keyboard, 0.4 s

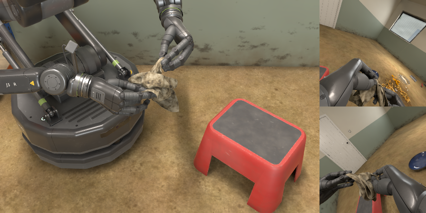R -55 567 633, 86 26 44, 46 0 -89, 0, tips 23 69 111, 21 83 129, 5 38 120, -12 68 122, -28 70 109. L -2 499 655, -51 35 -78, -84 0 55, 0, tips 15 -41 125, 22 -50 126, 6 -50 126, -12 -47 122, -27 -49 109. Camera 1103, -2 71 71, 100 3 0

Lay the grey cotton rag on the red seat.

R> z54 thumb -4 -65 17 index 1 9 -3 middle -1 45 6 ring 0 14 0 little 0 15 0
